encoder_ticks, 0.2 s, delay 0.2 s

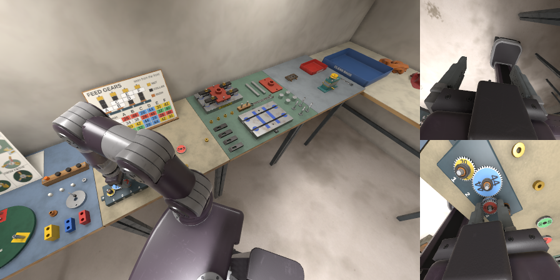R joints 6 32 38 89 0 21 -31, 433 -229 74, 0 0 -100, 41 -91 0, 31. L joints 18 17 5 126 0 32 -18, 356 284 237, 0 0 -100, 0 -100 0, 94. Torso joints 820. Base. Head -72 54. Camera -36 -69 826, 18 -55 -81, -95 -30 0
2119,2417,2480,3058,2052,2287,1698,31,2251,2238,2103,3484,2049,2417,1845,94,820,0,0,2048,1225,2667

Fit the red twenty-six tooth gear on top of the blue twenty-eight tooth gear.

2118,2425,2483,3054,2052,2280,1699,0,2251,2238,2103,3483,2048,2417,1845,94,820,0,0,2048,1225,2667
